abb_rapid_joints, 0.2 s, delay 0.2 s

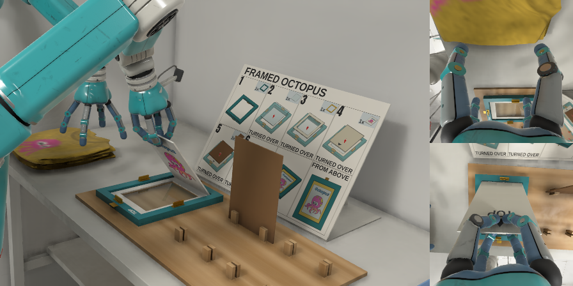R joints 134 36 -108 102 -73 56 28, 475 -16 913, 34 7 -94, -50 -83 -25, 12, tips 0 -12 123, 11 0 123, 0 13 123, -12 0 123. L joints 130 63 -118 119 -63 61 118, 408 203 864, 0 -1 -100, 60 80 0, 126, tips 0 72 123, 73 0 123, 0 -73 123, -73 0 123. Torso joints 285. Base. Camera -22 -1038 1300, 50 80 -33, 86 -51 7
T_ROB_R: MoveAbsJ [134.3,36.1,-107.8,101.8,-72.6,55.9,28.5], vmax, fine, tool0;
T_ROB_R: g_MoveTo 11.8;
T_ROB_R: Set_thumb [0.0,-12.3,122.6];
T_ROB_R: Set_index [11.4,0.0,123.3];
T_ROB_R: Set_middle [0.0,12.9,123.0];
T_ROB_R: Set_ring [-12.5,0.0,122.7];
T_ROB_L: MoveAbsJ [130.1,62.9,-118.1,119.1,-63.2,61.2,117.6], vmax, fine, tool0;
T_ROB_L: g_MoveTo 126.1;
T_ROB_L: Set_thumb [0.0,72.4,122.9];
T_ROB_L: Set_index [72.8,0.0,123.1];
T_ROB_L: Set_middle [0.0,-72.6,122.8];
T_ROB_L: Set_ring [-72.8,0.0,123.1];
Set_torso [284.9];
Set_base [0.0,0.0,0.0];

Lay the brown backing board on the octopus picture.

T_ROB_R: MoveAbsJ [134.6,33.9,-112.6,112.8,-82.0,48.2,42.9], vmax, fine, tool0;
T_ROB_R: g_MoveTo 60.1;
T_ROB_R: Set_thumb [0.0,-36.9,123.2];
T_ROB_R: Set_index [37.1,0.0,123.3];
T_ROB_R: Set_middle [0.0,37.4,123.0];
T_ROB_R: Set_ring [-36.9,0.0,123.6];
T_ROB_L: Set_thumb [0.0,72.5,122.8];
T_ROB_L: Set_middle [0.0,-73.5,122.7];
